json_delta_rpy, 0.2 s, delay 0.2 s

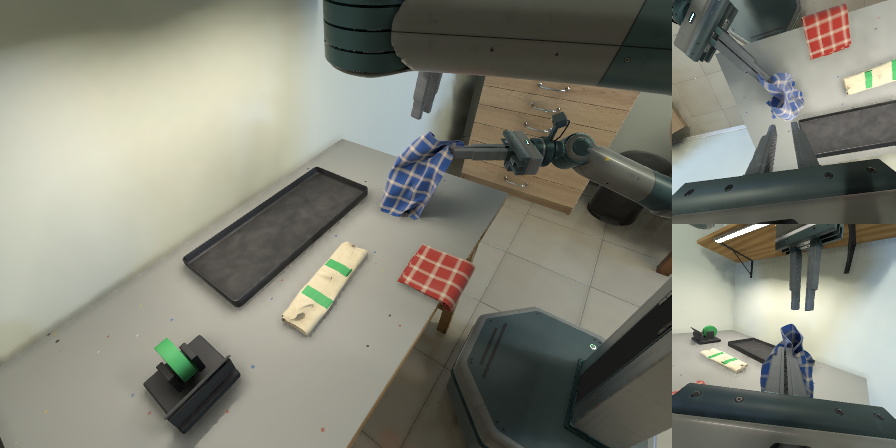R 459 29 970, 84 55 0, 55 -84 0, 2. L 552 55 1064, 14 -7 -99, 12 99 -5, 27. Base. Camera 259 740 1378, 47 -57 -67, -79 -61 -5

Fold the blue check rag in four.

{"right": {"grip": 0.00}, "left": {"position": {"x": 1.3, "y": 0.8, "z": 1.1}, "grip": 0.27}}
